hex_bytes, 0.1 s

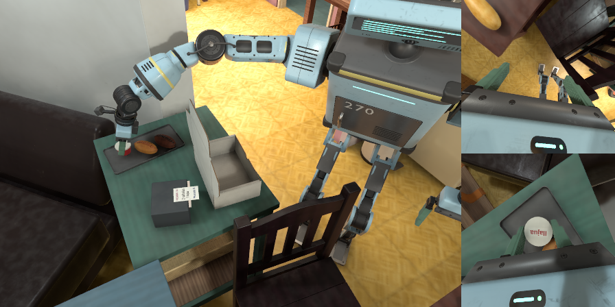R -389 807 807, -30 95 -4, -16 -1 99, 50. L 518 687 395, 0 100 0, -87 0 50, 110. Base. Camera 856, 0 72 69, 100 0 0

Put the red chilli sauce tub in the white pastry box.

8217F970E8068037E68C3800800800800800800000800800800
